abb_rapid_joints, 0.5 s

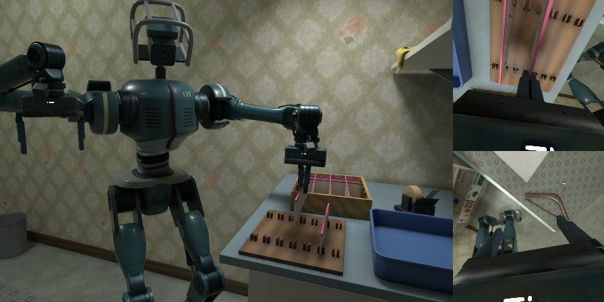R joints 159 86 -134 125 -72 108 -140, 307 -370 1048, 0 0 -100, 0 -100 0, 110. L joints 81 43 -77 84 -97 96 -12, 528 245 917, 0 0 -100, -79 -61 1, 3. Torso joints 355. Base. Camera 1161 -403 1180, -84 51 -18, 52 86 2
T_ROB_R: MoveAbsJ [158.8,85.7,-134.2,124.6,-72.1,107.5,-140.2], vmax, fine, tool0;
T_ROB_R: g_MoveTo 110.0;
T_ROB_L: MoveAbsJ [81.0,42.6,-77.4,84.2,-96.9,95.8,-11.8], vmax, fine, tool0;
T_ROB_L: g_MoveTo 2.8;
Set_torso [355.4];
Set_base [0.0,0.0,0.0];

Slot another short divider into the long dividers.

T_ROB_R: MoveAbsJ [158.7,85.9,-134.3,124.7,-72.3,107.5,-140.2], vmax, fine, tool0;
T_ROB_L: MoveAbsJ [81.8,60.3,-75.6,96.3,-93.4,97.8,10.8], vmax, fine, tool0;
T_ROB_L: g_MoveTo 0.0;
Set_torso [356.5];
Set_base [-0.1,0.1,0.0];
